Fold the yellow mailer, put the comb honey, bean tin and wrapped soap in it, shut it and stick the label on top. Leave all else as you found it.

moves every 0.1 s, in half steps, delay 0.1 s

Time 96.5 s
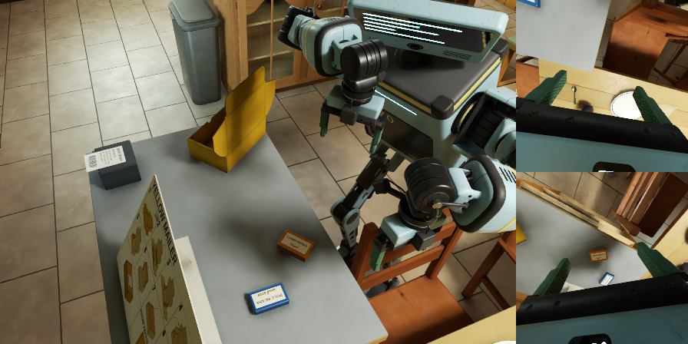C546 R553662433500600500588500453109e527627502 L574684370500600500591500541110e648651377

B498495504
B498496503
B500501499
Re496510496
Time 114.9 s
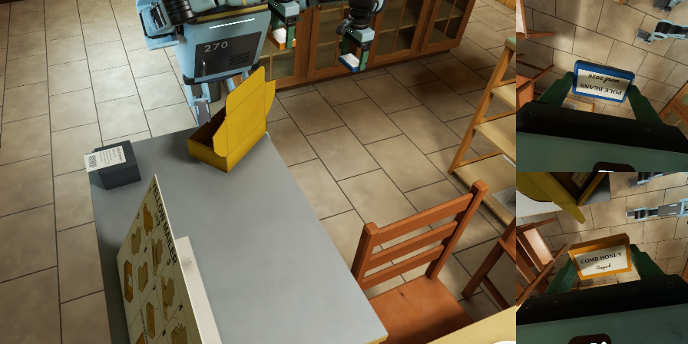C546 R517660550500600500455500589084e444629541 L576688563500600500455500589090e600653634

B485465535
B486466534
B486467533
B487468532
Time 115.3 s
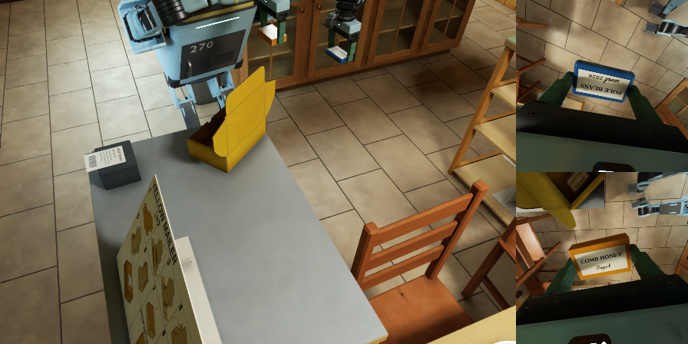C546 R509660556500600500446500584084e438629539 L567688576500600500446500584090e584653649

B487469531
B487470530
B487471529
B488472528
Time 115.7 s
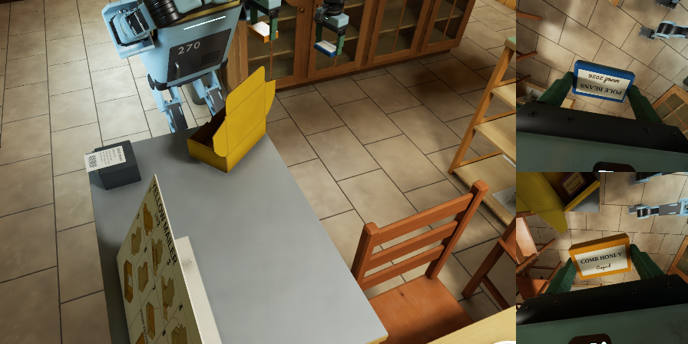C546 R503660560500600500439500579084e433629537 L560689585500600500439500579090e567653660

B489473527
B489474526
B489475524
B490476523
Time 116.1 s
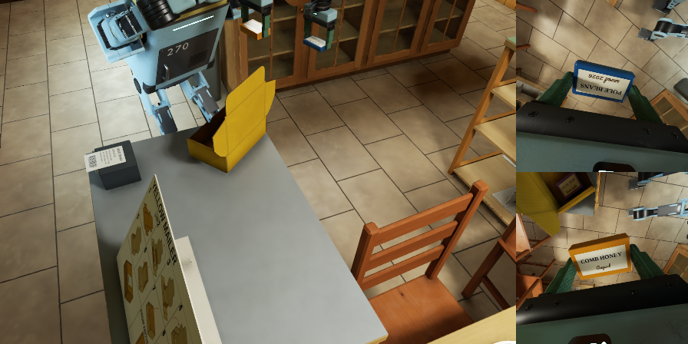C546 R496660564500600500432500573084e429629535 L550689594500600500432500573090e553653669

B491478522
B491479521
B491480520
B492482519
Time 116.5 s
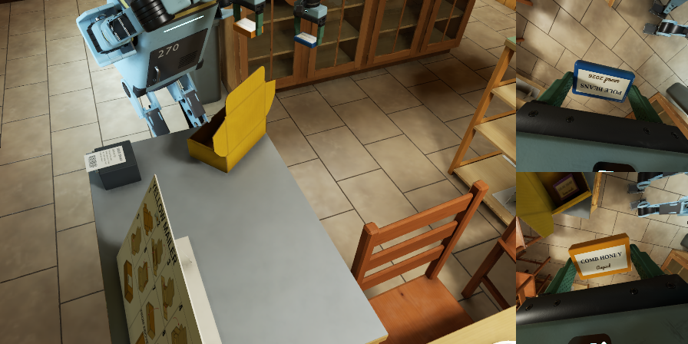C546 R491660567500600500427500568084e426629533 L542689600500600500427500568090e540653675

B493483517
B493484516
B493486514
B494487513
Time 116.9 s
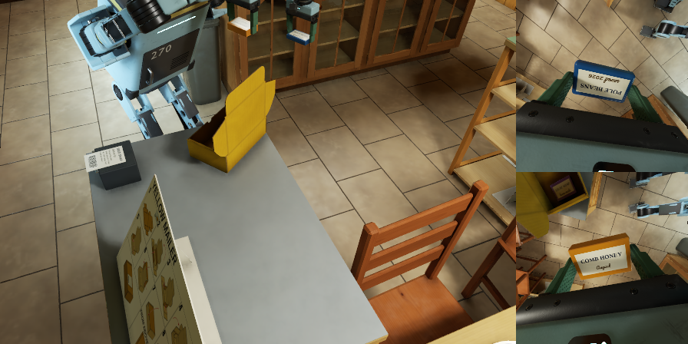C546 R487660568500600500424500565084e423629532 L536689604500600500424500565090e530653679

B495488512
B496490510
B496491508
B497493507
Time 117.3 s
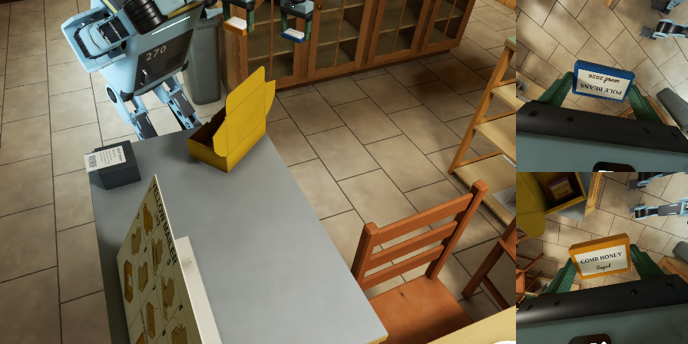C546 R483660570500600500421500562084e421629531 L531688607500600500421500562090e522653682

B497494506
B498496505
B499497503
hold
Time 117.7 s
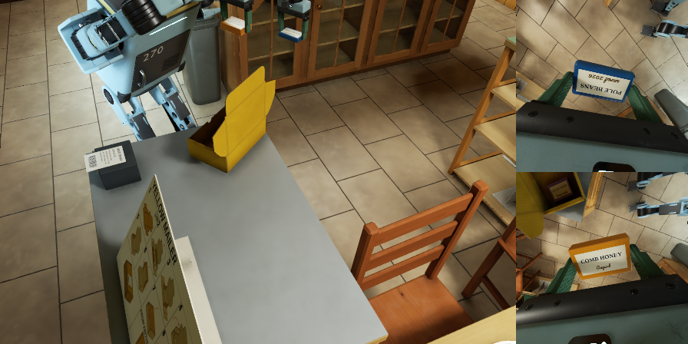C546 R481660570500600500420500560084e421629530 L529688609500600500420500560090e519653683

B500498501
B503493503
B508485506
B512478508
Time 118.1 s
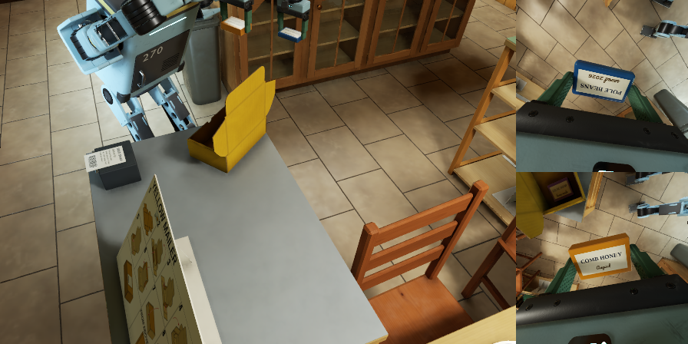C546 R481660570499600500420500560084e420629529 L529689609500600500420500560090e518653682

B514473510
B516470511
B517468512
B517468512
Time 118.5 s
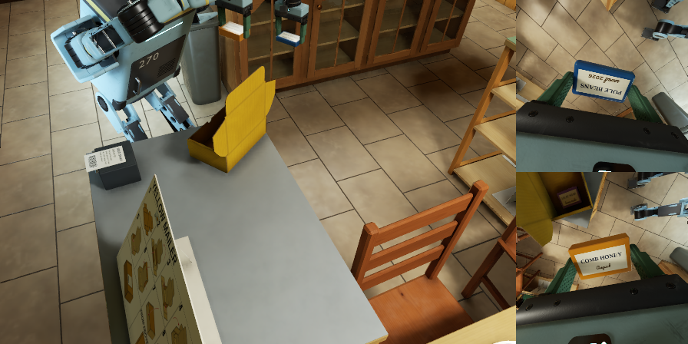C546 R480660560500600500418500557084e421629518 L527689600500600500418500557090e514653674

B516471511
B514475509
B510481507
B506488505
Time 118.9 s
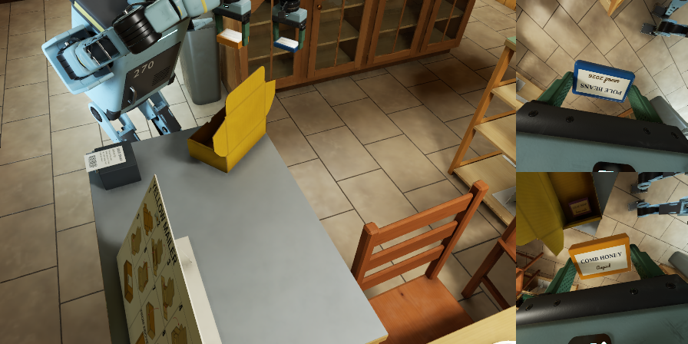C546 R480660548500600500416500555084e422629504 L525689590500600500416500555090e509653664

hold
hold
hold
hold
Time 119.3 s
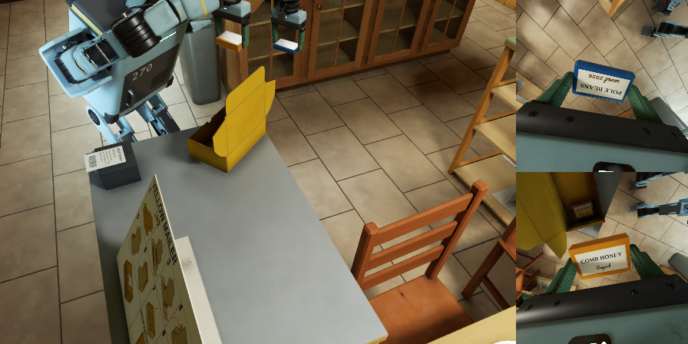C546 R480660546500600500416500554084e422629501 L524689588500600500416500554090e508653661

hold
hold
hold
hold
